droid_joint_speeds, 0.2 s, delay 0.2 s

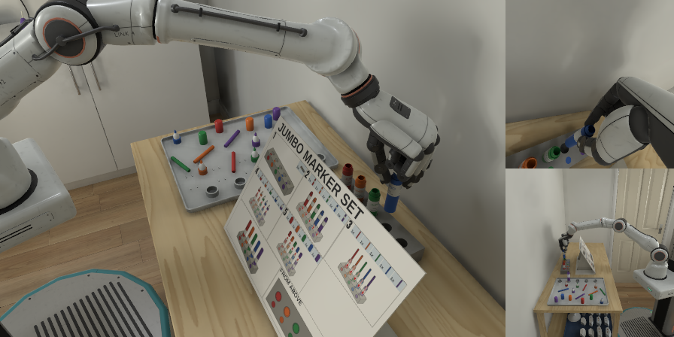R joints 40 53 50 -31 49 17, 693 -575 177, 1 -2 -100, 49 -87 2, 7, tips 22 48 176, 22 87 178, 9 64 89, -14 60 80, -31 59 72. Torso joints 496. Base. Camera 130 -900 715, 44 63 -64, 79 -61 -6

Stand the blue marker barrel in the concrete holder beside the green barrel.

[0.01, 0.04, 0.02, 0.01, -0.05, 0.02, 1.00, 0.000, 0.000, 0.000, 0.000, 0.000, 0.000, 0.000, 0.000, 0.000, 0.000, 0.000, 0.000, 0.000, 0.000, 0.000, 0.000, 0.000, 0.000, 0.00]
